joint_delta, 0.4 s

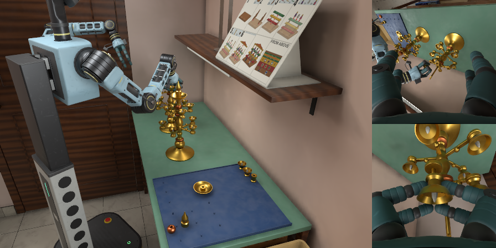R joints 37 0 -22 86 21 -91 -99, 600 -44 272, 39 30 -87, -60 80 0, 14, tips 19 -15 109, 19 16 109, -19 9 106, -19 -9 106. L joints 116 67 -111 103 132 -72 -95, 461 202 420, -1 -59 -81, 56 66 -50, 112, tips 19 66 131, 19 -66 131, -19 -66 131, -19 66 131. Torso joints 850. Base. Camera -369 -1130 782, 63 63 -45, 71 -71 -1

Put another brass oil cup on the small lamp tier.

R499499497491496514499486t500505497i500492495m500500500r500500500 L500499500499501500500500 B500500500
